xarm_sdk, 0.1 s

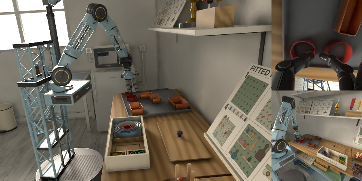R 470 363 66, 6 -11 -99, 43 -89 12, 12, tips 0 -18 176, 30 123 158, 0 17 178, -30 125 157. Camera 789 -1322 604, -15 94 -30, 99 14 -6
arm.set_servo_cartesian([469.7, 362.6, 66.1, 172.9, -0.1, 25.8])
arm.set_gripper_position(65)
arm.move_thumb(0.0, -18.4, 175.6)
arm.move_index(30.3, 123.3, 158.3)
arm.move_middle(0.0, 16.6, 177.8)
arm.move_ring(-30.3, 124.5, 157.1)

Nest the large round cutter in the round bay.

arm.set_servo_cartesian([469.6, 362.7, 53.6, 173.0, -0.3, 25.8])
arm.move_thumb(0.0, -18.1, 175.5)
arm.move_index(30.3, 124.8, 157.1)
arm.move_ring(-30.3, 124.8, 156.9)
